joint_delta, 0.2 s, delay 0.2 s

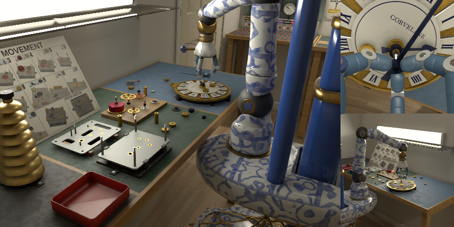R joints 11 -2 -25 116 -1 64 54, 330 -205 865, 1 -1 -100, 1 -100 1, 12, tips 0 -16 133, 11 7 133, -11 7 133. Torso joints 320. Base. Camera -139 982 1269, 42 -81 -41, -88 -47 2

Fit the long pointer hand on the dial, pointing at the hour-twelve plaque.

R501502499515500476491489t500507496i492494494m508493494 B500500500
